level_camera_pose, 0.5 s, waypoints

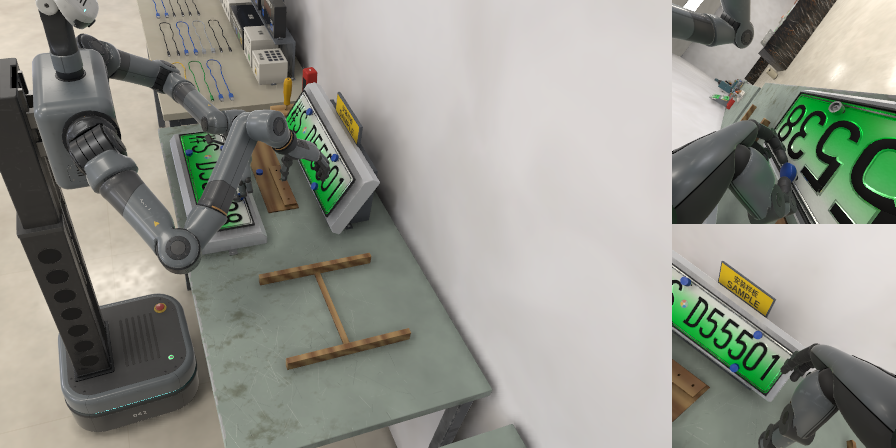R -7 943 1180, -3 100 9, 92 -1 38, 80, tips 17 -2 124, 28 95 125, 6 95 125, -17 95 121. L -183 1135 1286, 18 98 -4, -9 6 99, 8, tips 17 -29 107, 25 -62 109, 6 -44 65, -13 -41 59. Base. Camera 1209, 6 69 72, 100 -9 0
R498736545497600509592499538080t500500500i500500500m500500500r500500500 L454784571518598496491506599008t500500500i500500500m500500500r500500500 B500500500

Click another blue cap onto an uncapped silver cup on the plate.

L454784571518598496491506599012t500503500i500497500m500500502r500500502
